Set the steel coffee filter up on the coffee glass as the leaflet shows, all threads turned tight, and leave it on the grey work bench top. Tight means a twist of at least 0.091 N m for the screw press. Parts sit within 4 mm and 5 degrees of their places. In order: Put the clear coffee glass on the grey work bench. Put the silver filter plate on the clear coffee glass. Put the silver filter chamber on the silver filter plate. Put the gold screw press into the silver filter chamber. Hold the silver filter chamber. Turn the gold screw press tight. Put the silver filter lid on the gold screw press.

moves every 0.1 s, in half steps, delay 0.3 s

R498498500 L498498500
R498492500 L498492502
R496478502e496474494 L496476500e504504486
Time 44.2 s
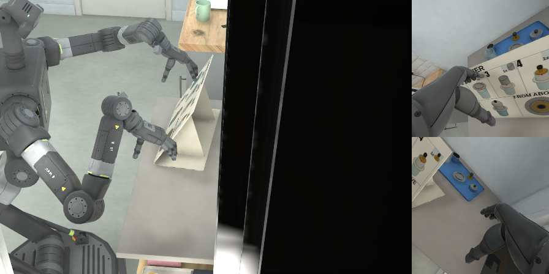C536 R465768591500600500599500517096t515488623i521606624m504606625r487607622l472604602e418777539 L480760697500600500401500483096t515512623i521394624m504394625r487393622l472396602e410747747

R496458502e492450490 L496458500e504498478
R496442500500500498500e490434488 L496444500e504486474
R498440500e496436492 L498442502e504476476
R498444502e498440494 L498446502e506476476
R500448502e498444494 L500450500e506478478
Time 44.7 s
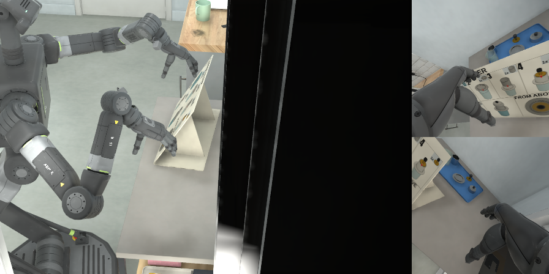C536 R465762591500600500599500517096t515488623i521606624m504606625r487607622l472604602e418772538 L480755696500600500401500483096t515512623i521394624m504394625r487393622l472396602e411746745

R498460502e492452492 L498462502e502486480
R498476502e488462490 L498476502e500496480
Le500504486
hold
R496498496500500500500
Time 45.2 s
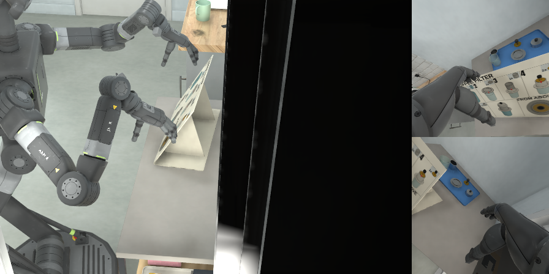C536 R465751591500600500599500517096t515488623i521606624m504606625r487607622l472604602e417757536 L480743697500600500401500483096t515512623i521394624m504394625r487393622l472396602e412741739

hold
hold
B500501498
B504508490
B509521475
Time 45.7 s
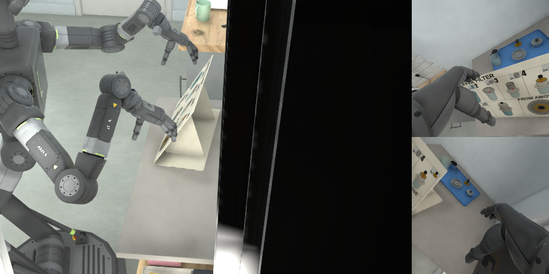C536 R465750592500600500599500517096t515488623i521606624m504606625r487607622l472604602e416755535 L480743697500600500401500483096t515512623i521394624m504394625r487393622l472396602e412742737

B516536459
R498496510 B521546447
B525553440
B526554438
L502500498 B524552442
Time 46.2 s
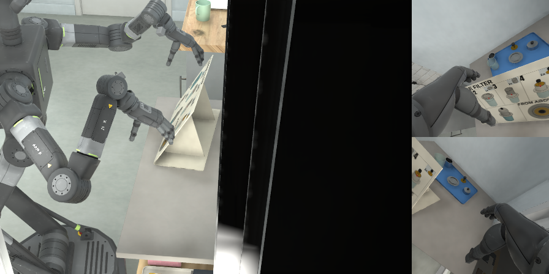C536 R463751590500600501600500508096t515488623i521606624m504606625r487607622l472604602e411755540 L487742694500600501400500492096t515512623i521394624m504394625r487393622l472396602e420741741

B520544450
B515533462
B509517479
B503505491
B500500491
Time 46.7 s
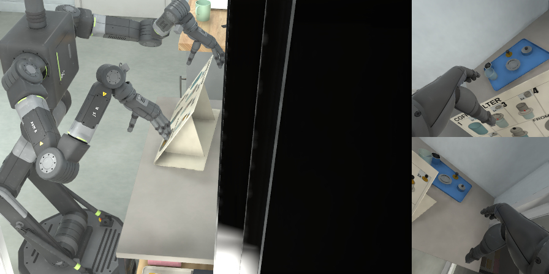C536 R461750598499600499599501488096t515488623i521606624m504606625r487607622l472604602e397755557 L505743695499600500401499512096t515512623i521394624m504394625r487393622l472396602e448741752

B499500482
B500501470
B501502460
B502504450
B502504442
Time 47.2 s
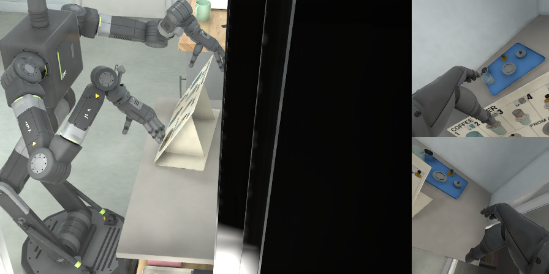C536 R456750593500600500598500482096t515488623i521606624m504606625r487607622l472604602e392755559 L506742687500600500402500518096t515512623i521394624m504394625r487393622l472396602e455741751

B502504434
B502503428
B502504423
B502504419
B502504417
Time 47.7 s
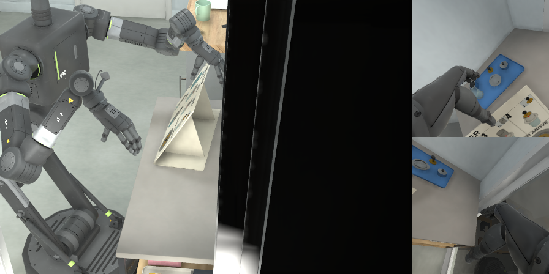C536 R439750579500600500593500463096t515488623i521606624m504606625r487607622l472604602e371755557 L507743661500600500407500537096t515512623i521394624m504394625r487393622l472396602e468741734

B502504415
B502505416
B502505417
B503504420
B502504426
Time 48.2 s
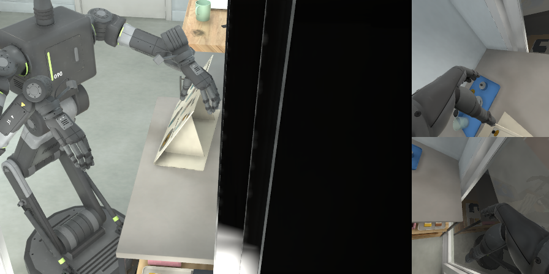C536 R407750564500600500578500437096t515488623i521606624m504606625r487607622l472604602e336755563 L496743623500600500422500562096t515512623i521394624m504394625r487393622l472396602e480741704

B502504432
B502503438
B502503447
B501502456
B500502465
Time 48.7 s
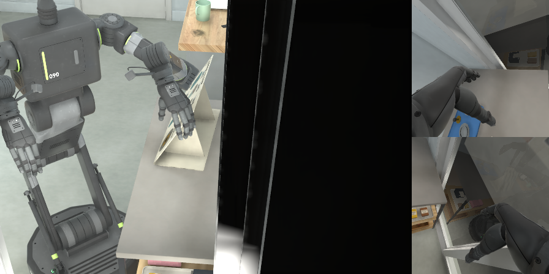C536 R376750559500600500558500419096t515488623i521606624m504606625r487607622l472604602e306755578 L477743591500600500442500581096t515512623i521394624m504394625r487393622l472396602e484741674

B500501476
B500501486
hold
hold
hold
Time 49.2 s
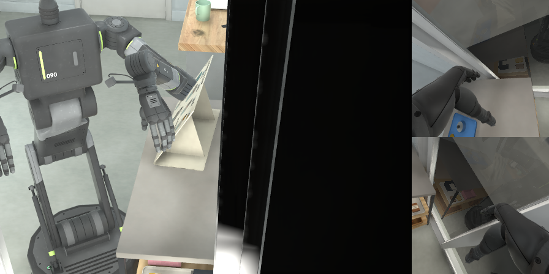C536 R360750559500600500547500412096t515488623i521606624m504606625r487607622l472604602e292755589 L465742579500600500453500588096t515512623i521394624m504394625r487393622l472396602e482741657

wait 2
E501500
E515503
E543508
E579514
E610519
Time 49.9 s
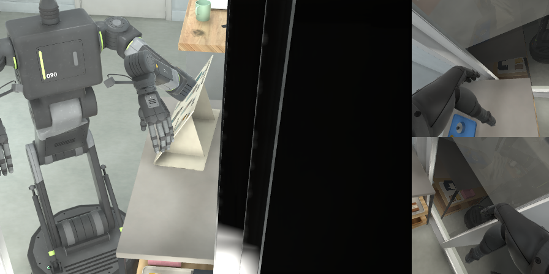C536 R360750559500600500547500412096t515488623i521606624m504606625r487607622l472604602e291755589 L465743578500600500453500588096t515512623i521394624m504394625r487393622l472396602e482741656

E629522
E631523
E617521
E587516
hold
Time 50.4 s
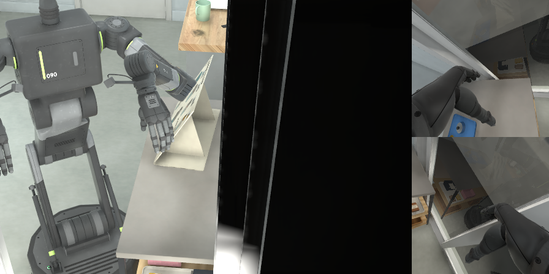C536 R360750559500600500547500412096t515488623i521606624m504606625r487607622l472604602e291755589 L465743578500600500453500588096t515512623i521394624m504394625r487393622l472396602e482741656

hold
hold
hold
hold
hold
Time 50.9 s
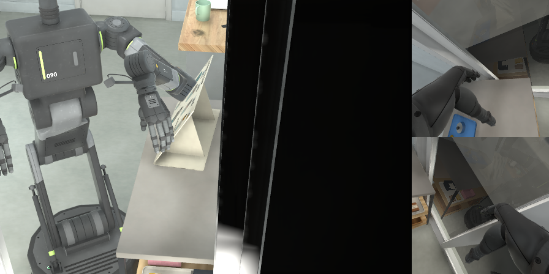C536 R360750559500600500547500412096t515488623i521606624m504606625r487607622l472604602e291755589 L465743578500600500453500588096t515512623i521394624m504394625r487393622l472396602e482741656

hold
Le506492504
Le518472511
Le532452523
Le533442525
Le532436527
Le528432527
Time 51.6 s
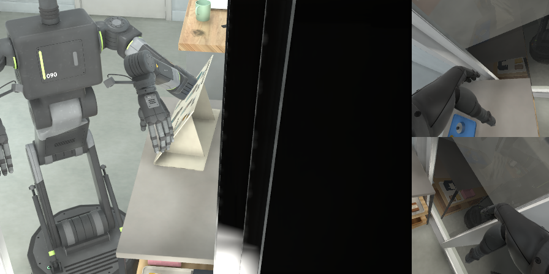C536 R360750559500600500547500412096t515488623i521606624m504606625r487607622l472604602e291755589 L465743578500600500453500588096t515512623i521394624m504394625r487393622l472396602e485737658

Le521432523
Re500502500 Le517434523
Le512436521
Le506432519
Le505434520
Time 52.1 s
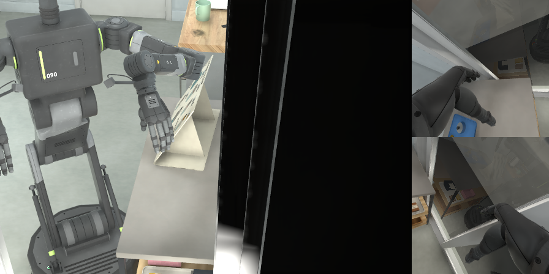C536 R360750560500600500547500412096t515488623i521606624m504606625r487607622l472604602e291755589 L465743578500600500453500588096t515512623i521394624m504394625r487393622l472396602e491724663

Le498434516
Le498444514
hold
hold
hold
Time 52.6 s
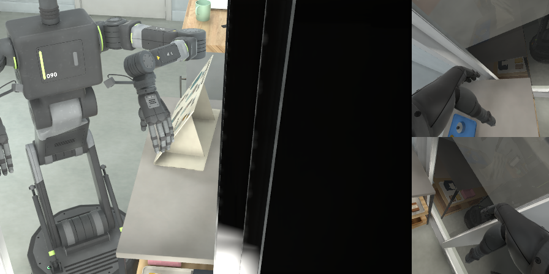C536 R360750559500600500547500412096t515488623i521606624m504606625r487607622l472604602e291755589 L465742578500600500453500588096t515512623i521394624m504394625r487393622l472396602e492707668

hold
Li499500500m500507500r500502500
Li497500500m500533494r500520501l501508504
Li495500500m501555473r501551487l503537506
Li495500500m502550457r502562457l507561486
Lm502527461r502541448l506553460
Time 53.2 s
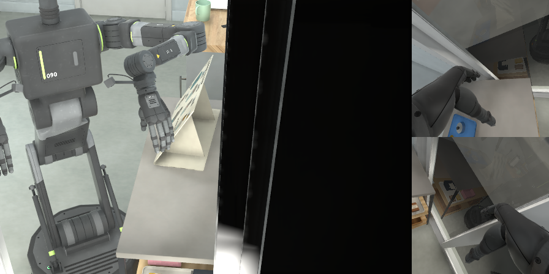C536 R360750559500600500547500412096t515488623i521606624m504606625r487607622l472604602e291755589 L465742578500600500453500588096t515512623i520394624m504406625r488399622l472397603e492704669

Lr502514463l504526456
Lm500503492r501501487l501504474
Lm500500495
Lr500500498
Ll500500498
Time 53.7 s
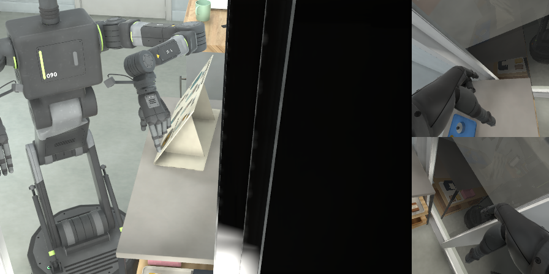C536 R360750560500600500547500412096t515488623i521606624m504606625r487607622l472604602e291755589 L465742578500600500453500588072t515512623i515395624m506456579r490460570l479462567e492704669

Ri501500500r500494501l500499500 Lm500500499r500500498
Ri502500500m501500500r500467498l502482507 Lr500500498l500500498
Rm502500500r502439474l505451500 Ll500500498
Ri502500500r502446453l507438474
Rr504471452l505458454
Rr502495473
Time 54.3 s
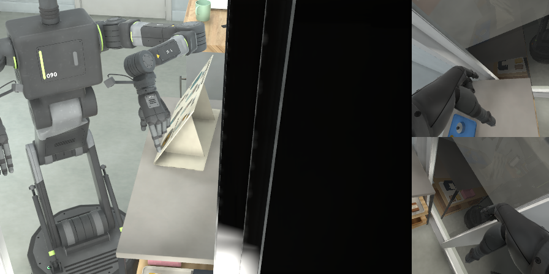C536 R360750559500600500547500412096t515488623i522605624m504606625r487595623l472599605e291755589 L465742578500600500453500588072t515512623i515395624m506456574r490460567l479462561e492704669

Rr500499489l501500481
Rr500500495l501500493
hold
hold
hold
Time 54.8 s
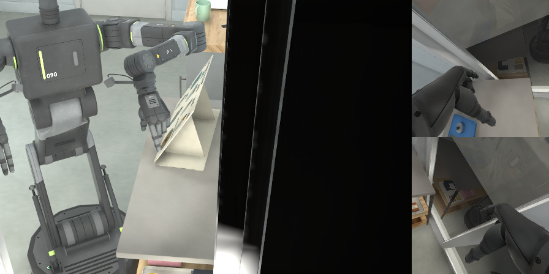C536 R360750560500600500547500412096t515488623i524605624m506606625r490541569l478539563e291755589 L465742578500600500453500588072t515512623i515395624m506456574r490460566l479462560e492704669

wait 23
R523502503503500492500t500503501i500494501m500497500e498490496 L514500522500502500500t500497501i500504502
R551506501508500483500t500509501i500492501m500491500e500484491 L532502542i500507502e524502544
R582512502513502475500t500512501i500493500m500488500e519494489 L555504567500504500500t500492502i500512503m500500498r500499498l500499498e536506574
R603514504515502469500t500506500i500495500m500495500 L566504582500506500500t500497501i500499500m500501500r500499500l500499500e539512592
R615518503517502464500t500504500i500495500m500495500 L574506592500508500500t500499500m500500501e540520607
R615520503517502464500t500507501i500495501m500496500r500500499l500500499 L575506593500508500500i500492498m500500501r500500501e532524610
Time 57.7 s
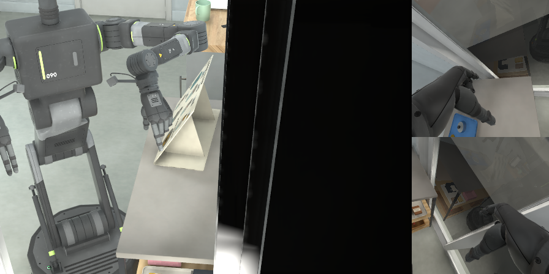C536 R364751559505600503547500412095t515491624i524600625m506603625r490540566l479539560e291753588 L467743582500600500454500589067t515510624i515399625m506456574r490460566l479462560e494704673

R613520502517502464500t500502500i500498500m500498500r500500499l500501500 L574504592501508502500e524522612
R613520502516502462500m501499500r500499500l500501500 L572506592501508502500
R612520500516504462500r500500501l500500501 L570506591500508500500
R615522501516504462500 L571506593500508500500
R615522501516502462500 L572504592500508500500
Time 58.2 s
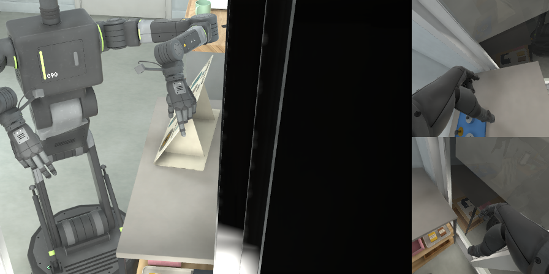C536 R393756560532593516545500411075t515503625i524592626m506593625r490540566l479539559e306762587 L485745603500600500459500591064t515507624i515400626m506457574r490459566l478461560e503708699

R613522502518502461500 L572506592502506499500
R612522500518502463500 L572506591502506499500
R611526498517504464500 L569506590500508500500
R611532498517504464500e567530538 L570504591500508500500
R610538501516504462500e552516527 L570504591500508500500
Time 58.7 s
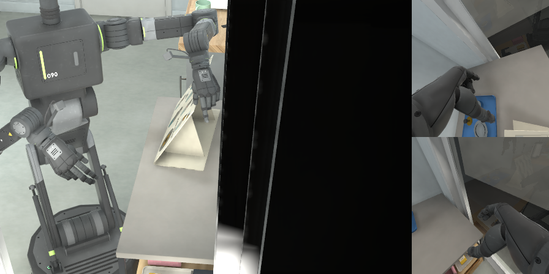C536 R423761561560575528544499410077t515501624i524592625m507593625r490540567l479539560e324773593 L504747626500600500465500594064t515507624i515401626m506457574r490459566l478461560e502715725

R606548501515504465500e535502510 L572504591500506500500
R597558500514504467500e532494503 L572506591500506500500
R578572498512504473500e534500511 L570506591502508499500
R556576499508502479500e535508519 L570504591502508499500
R530566498504502489500e523510518 L569506590502508499500
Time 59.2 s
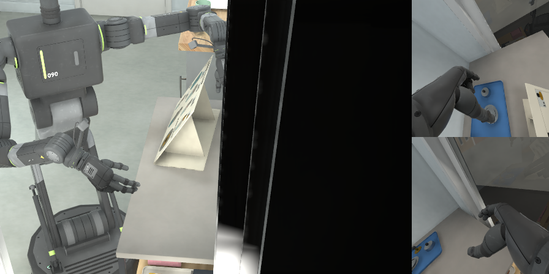C536 R452769561579549537542500409077t515501624i524593625m507593625r490540567l479539560e339777599 L522749648500600499471500596064t515507624i515401626m506457574r490459566l478461560e496720744

R513546499502502495500 L569508590500508500500
R501524497 L569514590500508500500
L568526588500506500500
L563544581502506499500e495508502
L556562571502506499500e498508501
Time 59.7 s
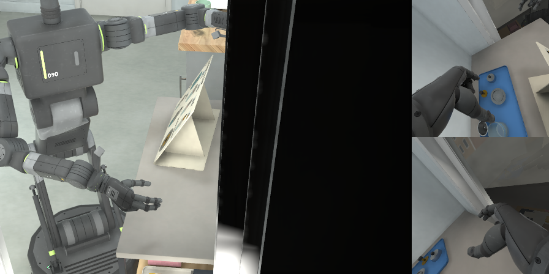C536 R466784561586535538541500409077t515501624i524592625m507593625r490540567l479539560e345778602 L540751671500600500478500598064t515507624i515401626m506457574r490459566l478461560e491723753

L545580556e501508497
L532596542499502498500
L519604527499502498500
L510610517
L502602505
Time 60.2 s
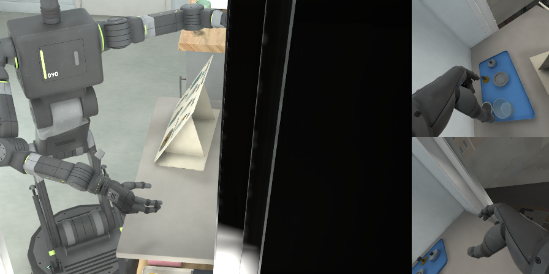C536 R466785561586534538541500409077t515501624i524592625m507593625r490540567l479539560e345778602 L556764690499600500483500599064t515507624i515401626m506457574r490459566l478461560e490724755

L498592501
L497566499
L496544502
L496520500
hold
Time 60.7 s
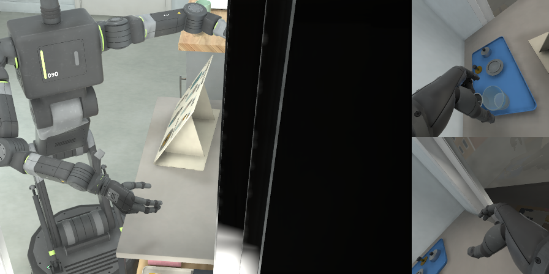C536 R466785561586534538541500409077t515501624i524592625m507593625r490540567l479539560e345778602 L559790694500600500484500599064t515507624i515401626m506457574r490459566l478461560e492724753

hold
hold
hold
hold
R496498502
R496496502 L496494500
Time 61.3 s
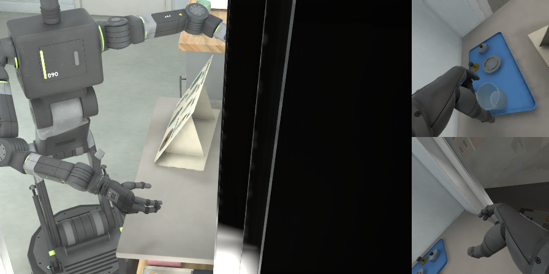C536 R466785561586534538541500409077t515501624i524592625m507593625r490540567l479539560e345778602 L559796694500600500484500599064t515507624i515401626m506457574r490459566l478461560e492724751

hold
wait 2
R497498499 L497508497
L496522495
L496534495
L497538497
